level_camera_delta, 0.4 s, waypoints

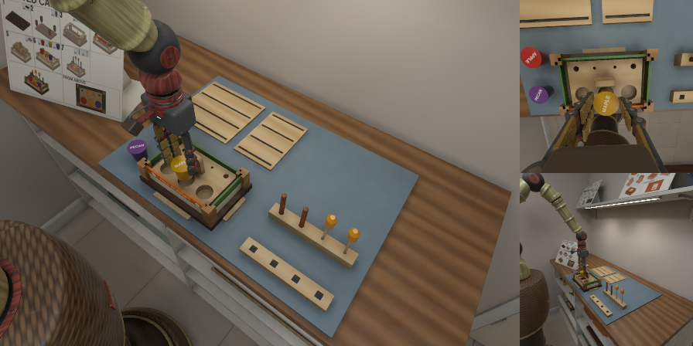R -160 564 463, 0 100 -1, 80 0 -59, 48. Base. Camera 695, 2 79 61, 100 -3 0

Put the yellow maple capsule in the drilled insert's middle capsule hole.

R500508500501500499491 B501500500
